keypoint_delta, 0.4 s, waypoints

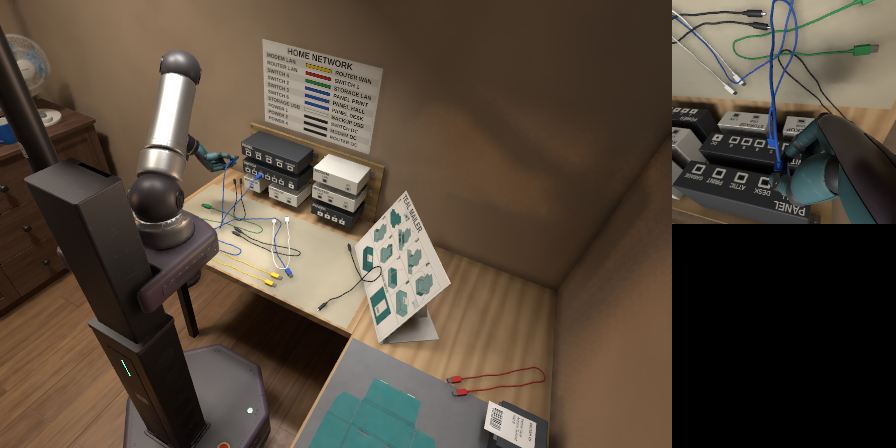R -320 764 1234, 93 4 36, -6 100 3, 0, tips 16 36 125, 16 57 126, 7 45 63, -10 43 56, -22 41 51. Base. Camera 997, 6 64 76, 100 -9 0

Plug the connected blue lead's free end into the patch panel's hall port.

R521523547492489516494489514t503528487i505472486m500500500r500500500l500500500 B500500500
